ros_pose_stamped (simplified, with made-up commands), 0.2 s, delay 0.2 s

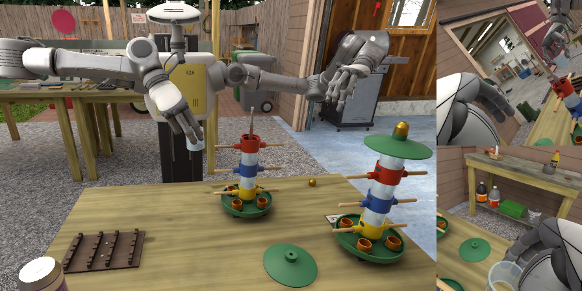R 609 -1 264, -5 42 -91, 99 11 0, 40, tips 14 22 134, 26 78 135, 7 78 135, -11 46 60. L 552 434 312, 29 -40 -87, -51 70 -50, 66, tips 12 -10 134, 25 -92 136, 7 -92 135, -11 -44 72. Base. Camera 1238 -66 513, -89 19 -41, 20 98 1
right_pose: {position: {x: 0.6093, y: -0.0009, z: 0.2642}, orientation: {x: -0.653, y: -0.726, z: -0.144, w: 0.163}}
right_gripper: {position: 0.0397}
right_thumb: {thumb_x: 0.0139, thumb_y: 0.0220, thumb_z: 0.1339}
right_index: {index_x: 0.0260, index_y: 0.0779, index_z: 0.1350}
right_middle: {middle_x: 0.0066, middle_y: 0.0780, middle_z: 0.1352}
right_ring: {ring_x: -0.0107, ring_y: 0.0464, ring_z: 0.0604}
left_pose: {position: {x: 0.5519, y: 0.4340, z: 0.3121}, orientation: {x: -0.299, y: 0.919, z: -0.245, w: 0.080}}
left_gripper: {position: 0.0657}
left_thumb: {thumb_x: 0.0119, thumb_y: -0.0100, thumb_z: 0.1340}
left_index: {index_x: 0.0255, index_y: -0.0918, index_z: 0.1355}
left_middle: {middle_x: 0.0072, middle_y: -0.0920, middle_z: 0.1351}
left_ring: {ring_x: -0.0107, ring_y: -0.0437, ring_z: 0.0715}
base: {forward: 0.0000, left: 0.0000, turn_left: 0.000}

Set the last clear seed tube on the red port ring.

right_pose: {position: {x: 0.5970, y: 0.0592, z: 0.3442}, orientation: {x: -0.696, y: -0.685, z: -0.155, w: 0.151}}
right_gripper: {position: 0.0248}
right_thumb: {thumb_x: 0.0157, thumb_y: 0.0437, thumb_z: 0.1289}
right_index: {index_x: 0.0240, index_y: 0.0676, index_z: 0.1325}
right_middle: {middle_x: 0.0065, middle_y: 0.0657, middle_z: 0.1313}
right_ring: {ring_x: -0.0107, ring_y: 0.0463, ring_z: 0.0604}
left_pose: {position: {x: 0.5520, y: 0.4341, z: 0.3122}, orientation: {x: -0.299, y: 0.919, z: -0.246, w: 0.080}}
left_gripper: {position: 0.0662}
left_thumb: {thumb_x: 0.0120, thumb_y: -0.0101, thumb_z: 0.1340}
left_index: {index_x: 0.0254, index_y: -0.0920, index_z: 0.1355}
left_middle: {middle_x: 0.0072, middle_y: -0.0922, middle_z: 0.1352}
left_ring: {ring_x: -0.0107, ring_y: -0.0436, ring_z: 0.0708}
